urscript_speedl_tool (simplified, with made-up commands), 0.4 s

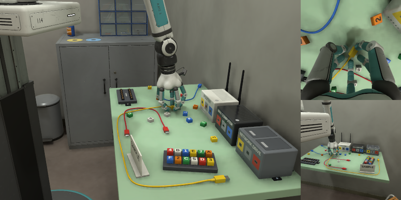R 95 453 1019, 14 99 2, -16 4 -99, 36, tips 0 -25 147, 29 -10 146, 16 21 147, -16 21 147, -25 -8 147. Base. Camera 472, 0 39 92, 100 -1 0

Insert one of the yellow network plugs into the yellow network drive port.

speedl(in_tool([0.001, 0.000, 0.002, 0.01, 0.05, 0.00]), a=5)
rq_move(222)
set_thumb([0.000, 0.005, -0.007])
set_index([-0.016, 0.007, -0.008])
set_middle([-0.008, -0.008, -0.009])
set_ring([0.008, -0.008, -0.009])
set_little([0.011, 0.002, -0.009])
set_base([0.000, 0.000, 0.000])
